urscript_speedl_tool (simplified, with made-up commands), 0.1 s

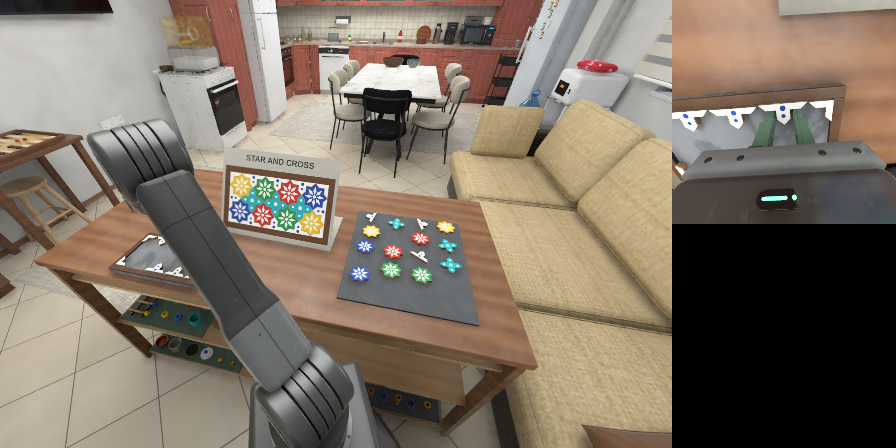R -457 601 597, 0 100 0, 98 0 -22, 26. Base. Camera 633, 0 64 77, 100 0 0

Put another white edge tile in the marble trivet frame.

speedl(in_tool([0.011, 0.040, -0.104, -0.01, 0.00, -0.09]), a=5)
rq_move(177)
set_base([0.000, 0.000, 0.00])
